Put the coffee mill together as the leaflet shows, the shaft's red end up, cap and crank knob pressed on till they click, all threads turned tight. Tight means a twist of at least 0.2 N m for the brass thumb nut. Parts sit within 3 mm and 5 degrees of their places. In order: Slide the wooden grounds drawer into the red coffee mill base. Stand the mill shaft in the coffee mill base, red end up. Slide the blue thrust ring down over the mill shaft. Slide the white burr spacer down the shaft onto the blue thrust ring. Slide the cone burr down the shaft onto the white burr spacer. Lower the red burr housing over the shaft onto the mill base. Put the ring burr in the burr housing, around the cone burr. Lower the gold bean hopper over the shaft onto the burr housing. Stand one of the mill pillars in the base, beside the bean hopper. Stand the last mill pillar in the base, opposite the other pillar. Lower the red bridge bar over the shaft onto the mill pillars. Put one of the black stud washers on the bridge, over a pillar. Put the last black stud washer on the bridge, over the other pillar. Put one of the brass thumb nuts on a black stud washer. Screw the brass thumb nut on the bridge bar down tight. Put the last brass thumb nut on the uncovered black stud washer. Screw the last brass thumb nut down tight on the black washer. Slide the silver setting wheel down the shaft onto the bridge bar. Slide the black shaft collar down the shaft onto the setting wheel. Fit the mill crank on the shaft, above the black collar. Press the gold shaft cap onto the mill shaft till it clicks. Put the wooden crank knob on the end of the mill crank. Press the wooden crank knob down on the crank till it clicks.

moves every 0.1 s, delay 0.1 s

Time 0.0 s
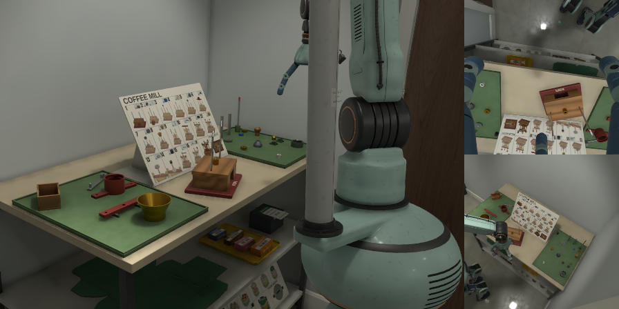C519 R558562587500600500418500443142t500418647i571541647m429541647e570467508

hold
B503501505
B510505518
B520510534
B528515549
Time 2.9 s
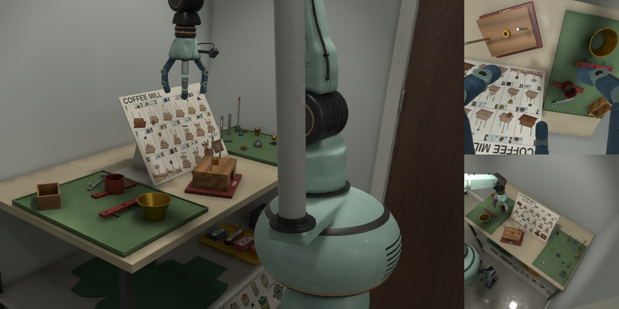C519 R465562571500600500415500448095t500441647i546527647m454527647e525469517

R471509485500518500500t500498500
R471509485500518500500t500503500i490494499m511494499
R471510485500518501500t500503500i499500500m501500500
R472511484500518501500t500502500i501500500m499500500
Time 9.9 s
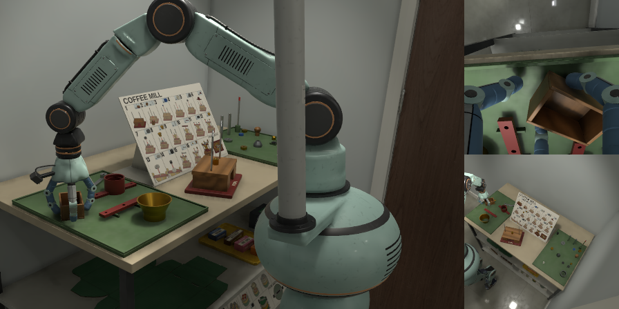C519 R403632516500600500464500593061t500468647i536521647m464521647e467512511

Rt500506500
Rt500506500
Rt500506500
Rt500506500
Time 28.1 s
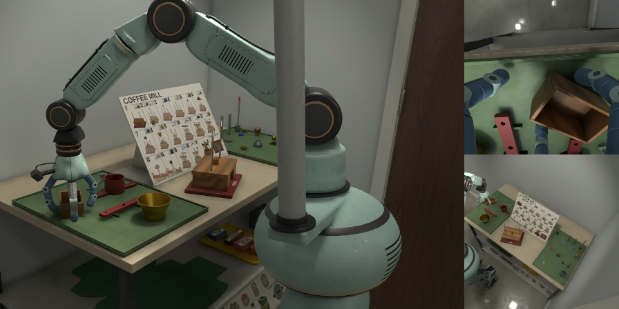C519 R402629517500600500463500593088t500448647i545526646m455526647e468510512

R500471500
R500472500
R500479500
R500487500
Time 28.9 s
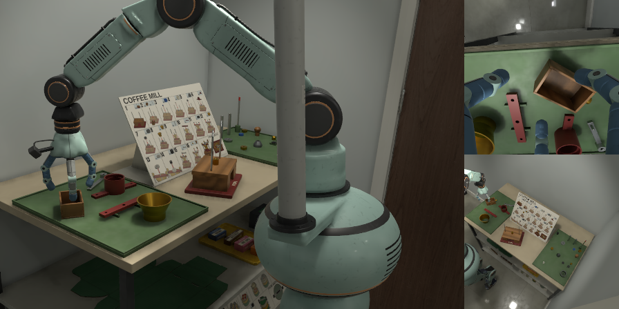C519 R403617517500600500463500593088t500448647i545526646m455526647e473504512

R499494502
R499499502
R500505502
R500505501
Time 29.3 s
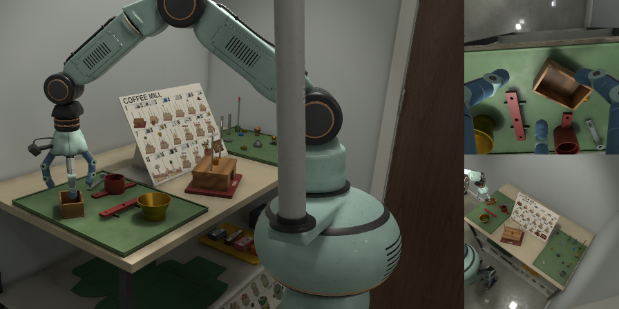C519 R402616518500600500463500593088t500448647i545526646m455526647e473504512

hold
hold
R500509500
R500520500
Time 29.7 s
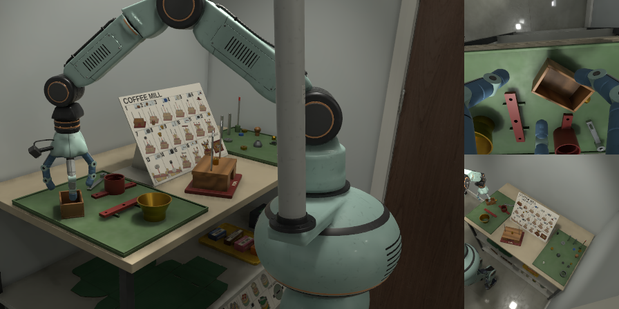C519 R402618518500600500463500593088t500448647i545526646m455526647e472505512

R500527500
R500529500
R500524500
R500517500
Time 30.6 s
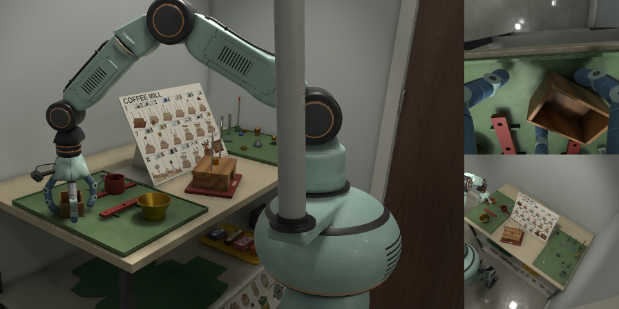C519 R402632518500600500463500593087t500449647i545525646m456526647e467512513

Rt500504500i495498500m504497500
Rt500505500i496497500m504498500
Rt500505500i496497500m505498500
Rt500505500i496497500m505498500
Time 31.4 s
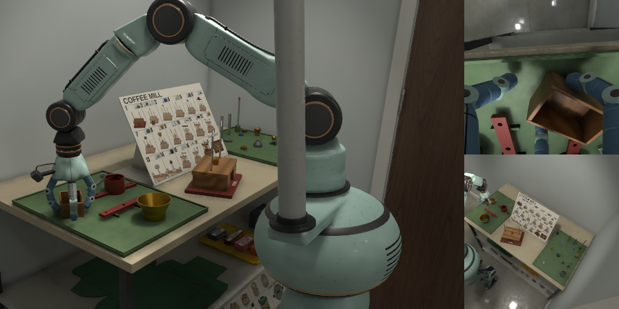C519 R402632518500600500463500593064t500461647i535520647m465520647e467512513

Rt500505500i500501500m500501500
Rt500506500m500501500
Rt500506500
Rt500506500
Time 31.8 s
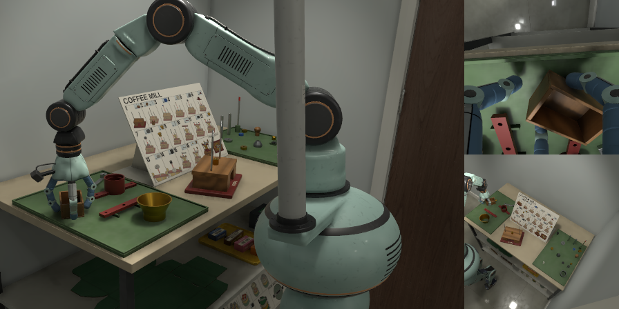C519 R402632518500600500463500593061t500467647i536521647m464520647e467512513

Rt500506500
Rt500506500
Rt500505500
Rt500505500
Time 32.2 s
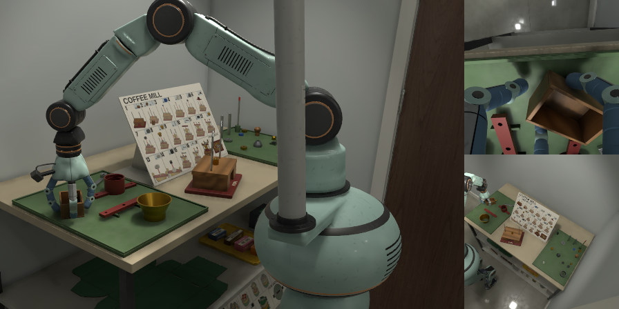C519 R402632518500600500463500593056t500474647i536521647m464520647e467512513

Rt500505500
Rt500505500
Rt500505500
Rt500505500
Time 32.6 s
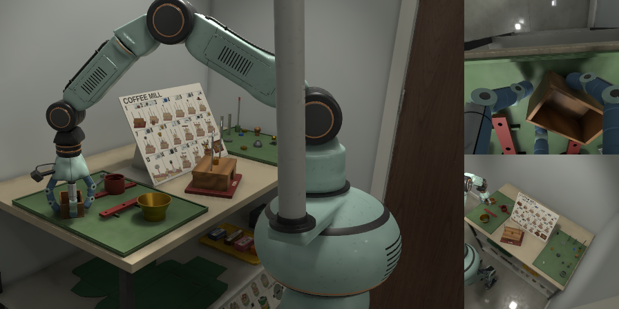C519 R402632518500600500463500593052t500480647i536521647m464520647e467512513

Rt500505500
Rt500505500
Rt500506500
Rt500506500
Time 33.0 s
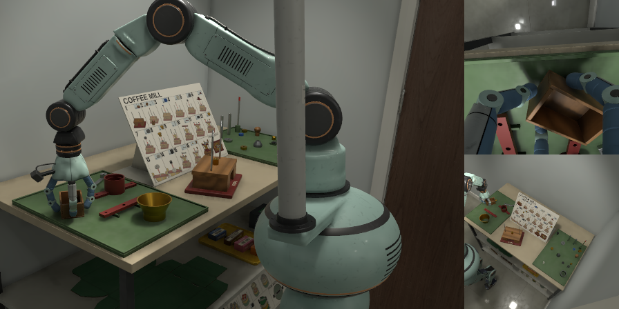C519 R402632518500600500463500593048t500487647i536521647m464520647e467512513

Rt500506500
Rt500502498i496497499m505497499
Rt500503497i491494498m510494498
Rt500506496i486492497m514492497
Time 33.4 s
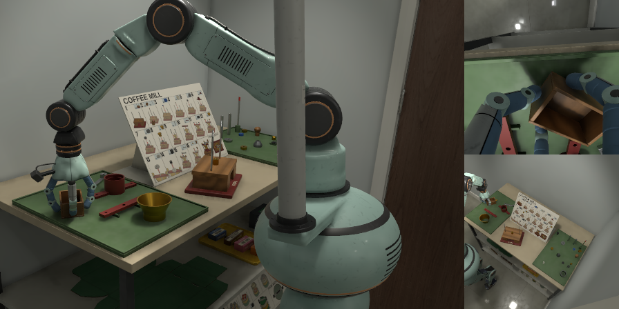C519 R402632518500600500463500593044t500491646i535520646m466519647e467512513

Ri487494497m513494497
Rt500506497i488496497m512496497
Ri488496497
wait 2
Rt500502499i494498499m506498499
Rt500499500i499500500m500499500
Rt500498500i502501500m498501500
Rt500496500i503502500m497502500
Rt500483500i509506500m492506500
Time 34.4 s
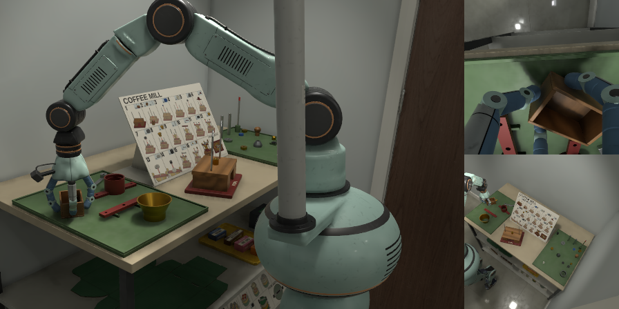C519 R402632518500600500463500593045t500490646i536520646m464518647e467512513

Rt500467501i519512500m482512500
Rt500464501i518511500m483511500
Ri509506499m491506499
Ri499500500m501500500
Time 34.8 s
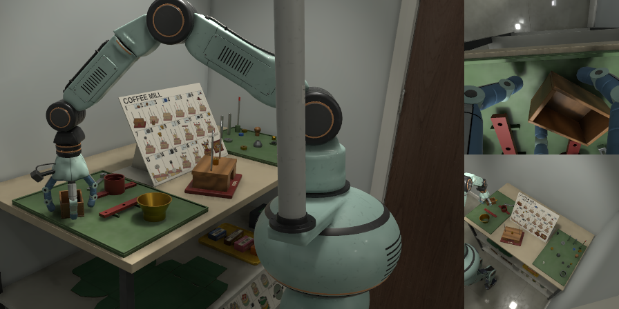C519 R402632518500600500463500593098t500452647i554531647m448530647e467512513

Ri494497500m506497500
Ri492496500m507496500
Rt500499500i494496500
hold
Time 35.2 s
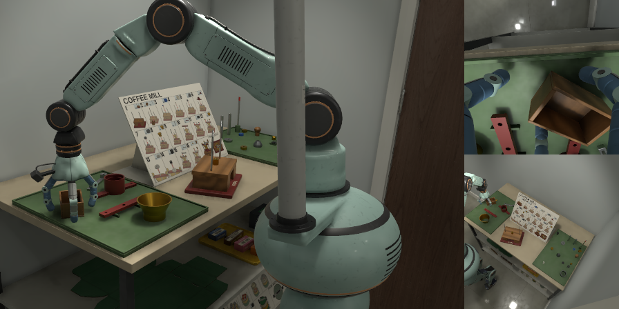C519 R402632518500600500463500593091t500449647i548528646m454527647e467512513

Ri498499500m501500500
R500496500
R500487500
R500478500
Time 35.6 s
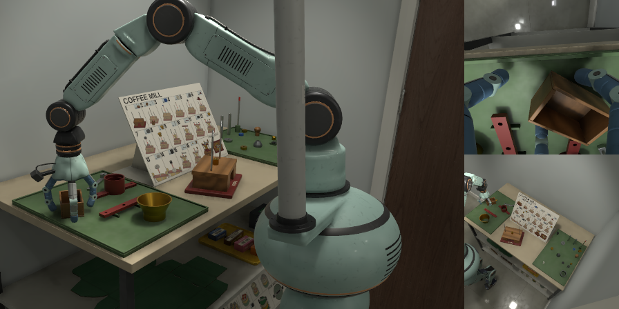C519 R402630518500600500463500593089t500448647i545526646m455526647e468511513

R501471500
R500471500
R500478500
R500488500
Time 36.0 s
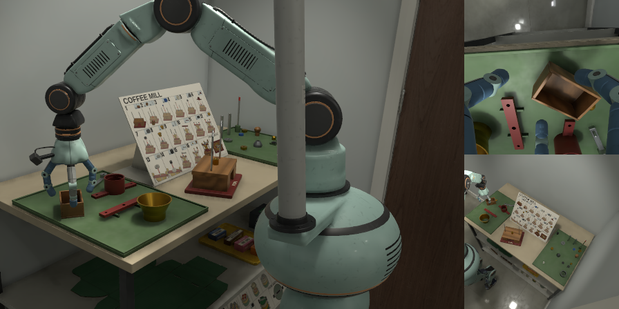C519 R402618518500600500463500593089t500448647i545526646m455526647e472504512

R499495500
hold
hold
hold
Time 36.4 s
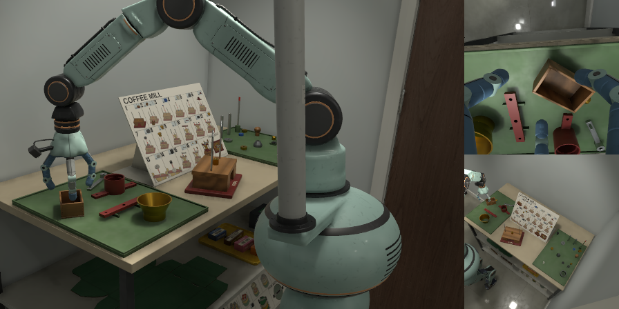C519 R402617518500600500463500593089t500448647i545526646m455526647e472504512

R500497500500497500500
R500494501500493500500
R500493502500488500500
R499494503500485500500
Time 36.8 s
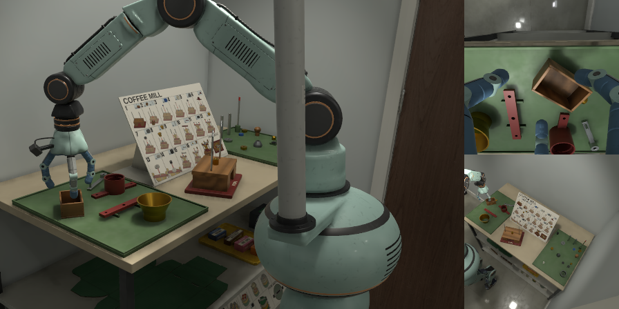C519 R402615519500600500453500588089t500448647i545526646m455526647e473503512

R498495503500483500500
R498496503500482500500
R499497503500482500500
R499497504500482500500
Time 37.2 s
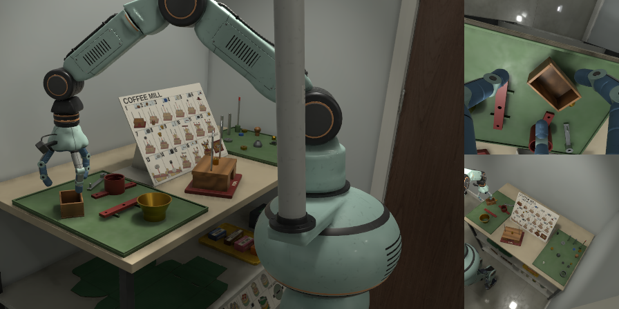C519 R402613520500600500431500572089t500448647i545526646m455526647e474503513

R498498504500482500500
R498498504500481500500
R499498504500481500500
R499498504500482500500
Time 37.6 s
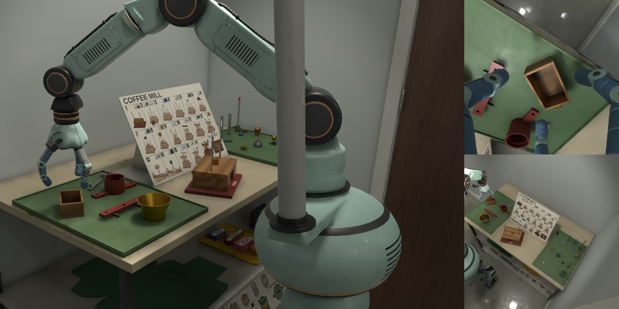C519 R401612522500600500413500550089t500448647i545526646m455526647e474503513

R498499504500482500500
R498499504500482500500
R498499504500482499500
R498499504500482500500
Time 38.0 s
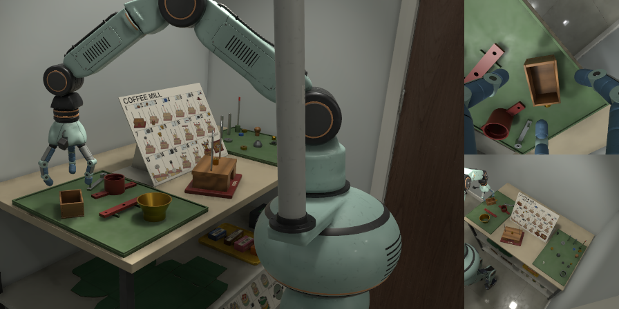C519 R400611524500600500403500524089t500448647i545526646m455526647e473503514

R499499504500482500500
R499499504500481500500
R498500504500482500500
R498500504500482500500
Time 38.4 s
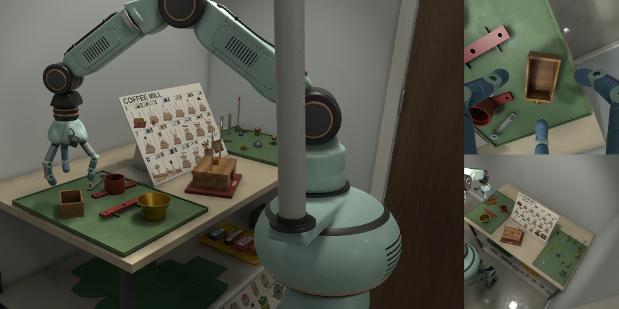C519 R399611525500600500400500495089t500448647i545526646m455526647e473504515

R498499504500482500500
R499499504500482500500
R499500504500482500500
R498500504500482500500
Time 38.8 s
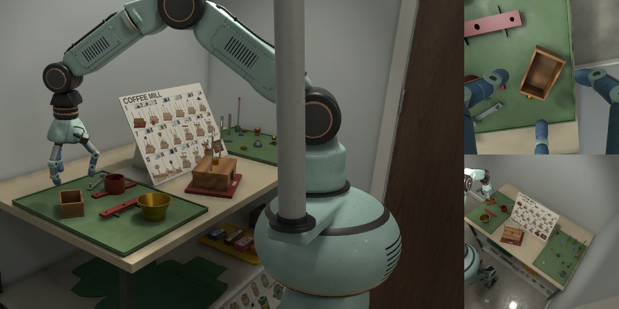C519 R399610527500600500405500468089t500448647i545526646m455526647e473505516

R498500504500482500500
R498499504500482500500
R498499504500482500500
R498500505500481500500
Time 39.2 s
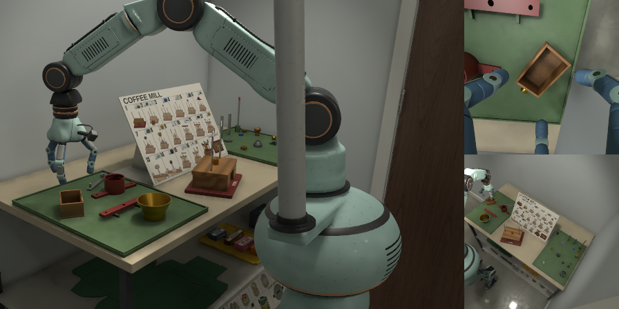C519 R398610529500600500418500443089t500448647i545526646m455526647e472505517

R499500505500481500500
R499500504500482500500
R498500504500482500500
R498500504500482500500
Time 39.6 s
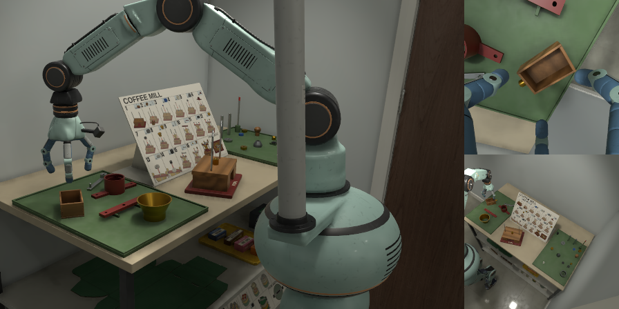C519 R397610531500600500438500422089t500448647i545526646m455526647e472506518

R498500504500482500500
R498501504500482500500
R499501504500482500500
R499501504500482500500
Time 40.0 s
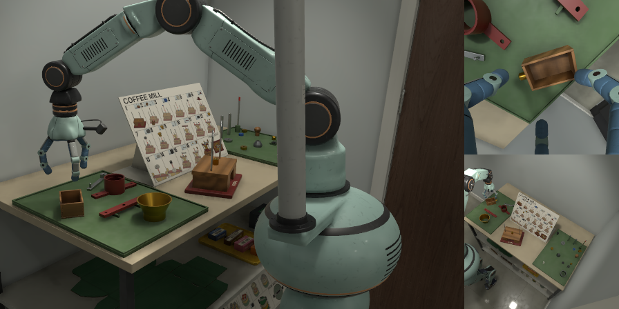C519 R397610533500600500462500407089t500448647i545526646m455526647e471507518

R498500504500482500500
R498501504500481500500
R498501504500481500500
R499501504500482500500
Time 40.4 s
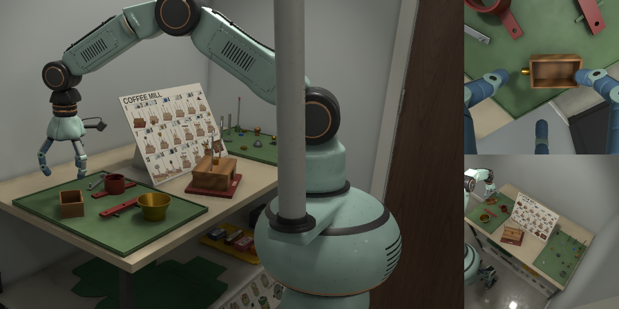C519 R396611535500600500490500400089t500448647i545526646m455526647e471509519

R499502504500482500500
R498503504500482500500
R498503504500482500500
R498503504500483501500
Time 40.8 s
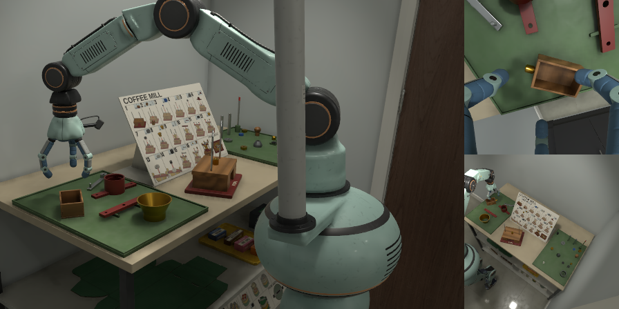C519 R395612536500600500518500402089t500448647i545526646m455526647e470510520

R499504504500485501500
R499506503500488500500
R499509503500493500500
R500511502500497500500
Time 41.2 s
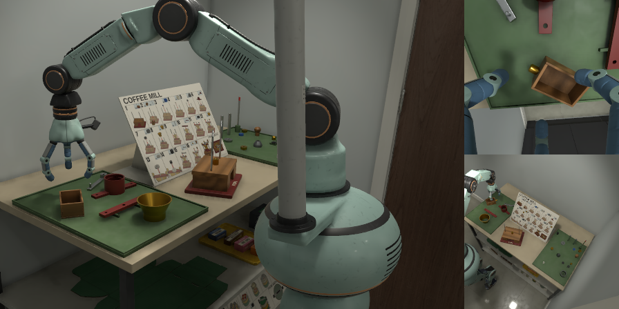C519 R394615538500600500536500407089t500448647i545526646m455526647e469512521

R500508501
hold
hold
hold
R500509500
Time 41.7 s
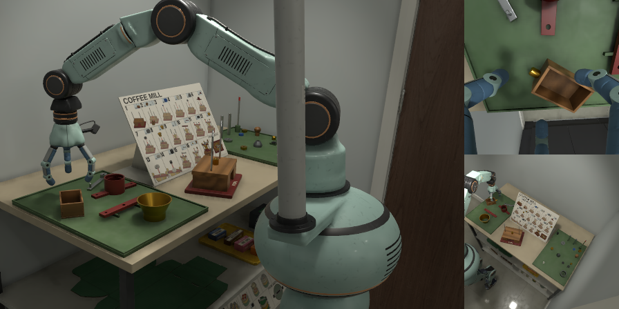C519 R394617538500600500536500407089t500448647i545526646m455526647e469513521

R499519500
R499527500
R500530499
R500525500
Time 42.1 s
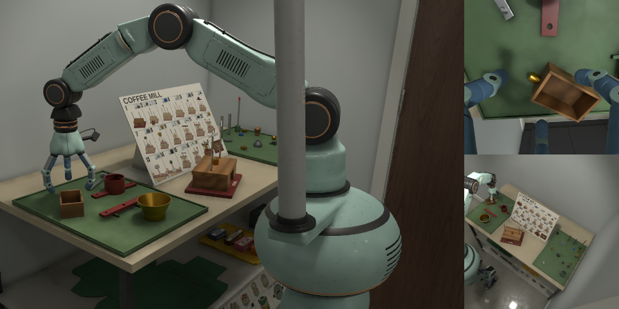C519 R394625538500600500536500407089t500448647i545526646m455526647e466519522

R500517500
R500508500
hold
hold
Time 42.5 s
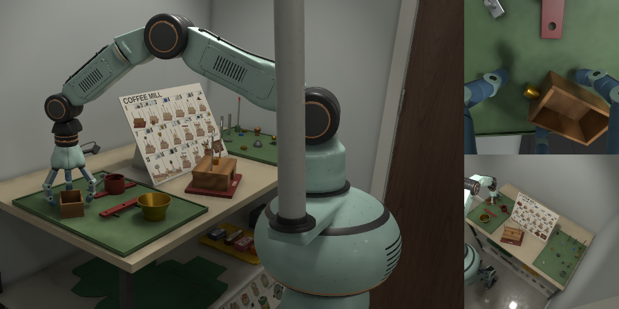C519 R394632538500600500536500407089t500448647i545526646m455526647e465522522

R500500500t500505500i496497500m504497500
hold
Rt500505500i496497500m504497500
Rt500505500i496498500m504498500
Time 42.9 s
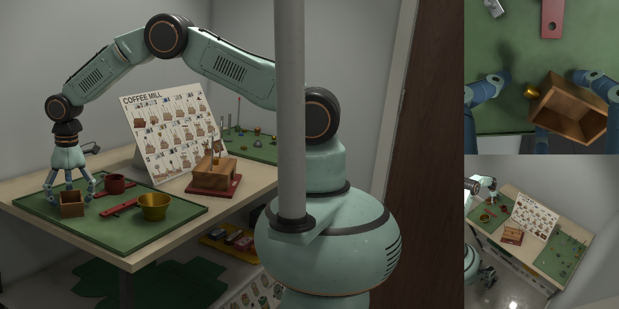C519 R394632538500600500536500407080t500453647i542524646m459524647e465522522

Rt500505500i495498500m504498500
Rt500505500i496498500m504498500
Rt500505500i496498500m504498500
Rt500505500i496497500m505498500
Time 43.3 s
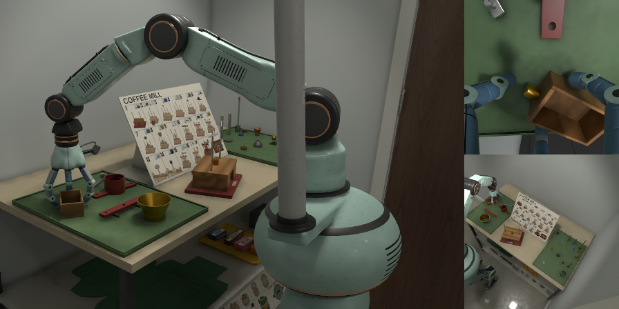C519 R394632538500600500536500407069t500459647i537522646m463521647e465522522

Rt500505500i496497500m504497500
Rt500506500i496498500m504497500
Rt500506500i500501500m500500499
Rt500506500m500501500
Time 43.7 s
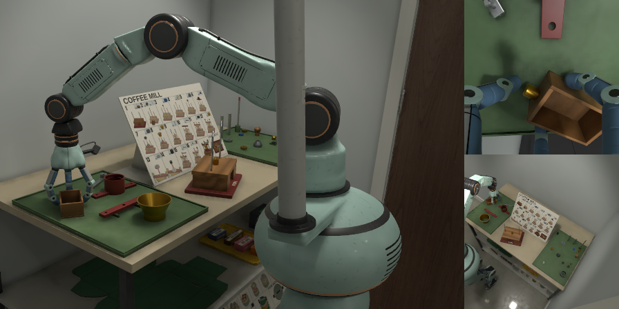C519 R394632538500600500536500407061t500466647i535520647m465519647e465521522

Rt500506500
Rt500506500
Rt500506500
Rt500502499i497498499m504498499
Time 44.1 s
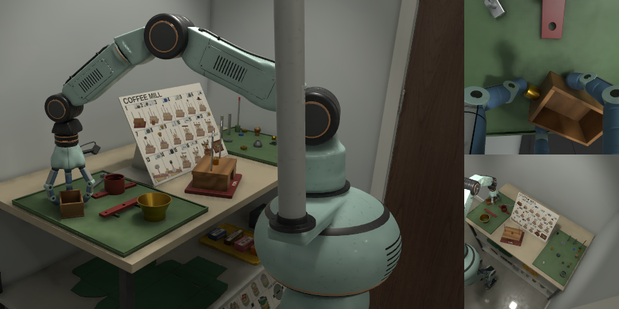C519 R394632538500600500536500407058t500473647i536521647m464521647e465522522

Rt500504498i492495498m508495498
Rt500506497i488493497m512493497
Rt500507497
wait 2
R500491500i489496498m511496497
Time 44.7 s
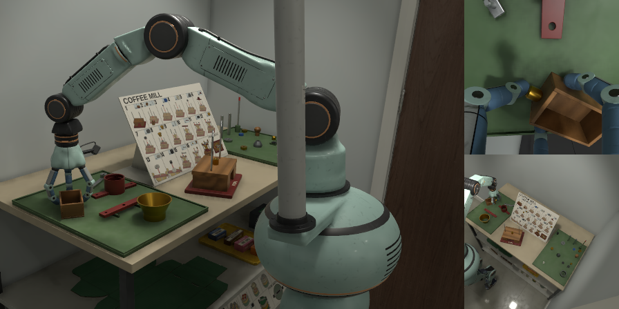C519 R394632538500600500536500407053t500475645i534518646m466518646e465522522

R502481499
R511473496501501500500t500503499
R521469493500503500500i488497498m512497498
R532468491500506500500
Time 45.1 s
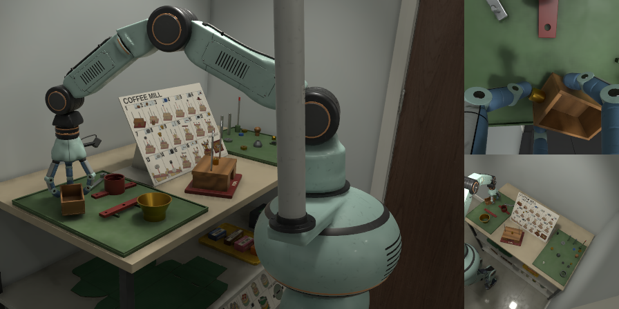C519 R397623537499600501535501406050t500478644i534518646m466517646e470511521

R541471491500509499500
R545474492500513499500m513498497
R547476494499516499500t500501500i487498497
R549478497499518499500
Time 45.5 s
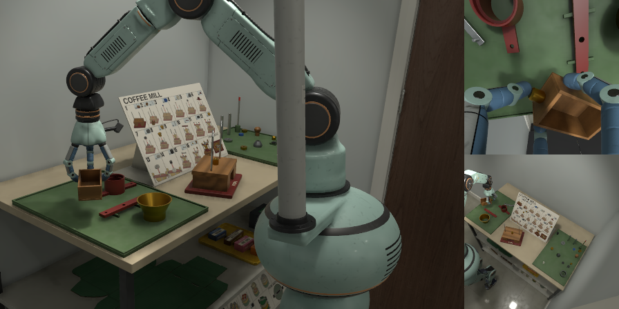C519 R415611533499600501520501402050t500478644i534518646m466518646e484492518

R550479499500519499500
R550479501500519499500
R550480503499518499500
R550482506499518499500
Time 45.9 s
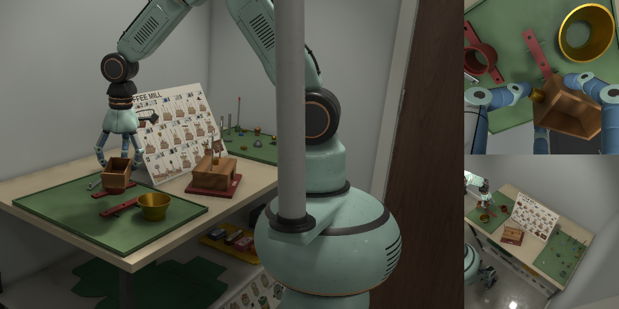C519 R437601533499600501492500400051t500477645i534518646m466518646e501479517

R549483508500518498500t500501500i486498497m514498497
R549483510500519498500t500500501
R549484512500519499500m513498497
R549485514500518499500i487498497m513499497
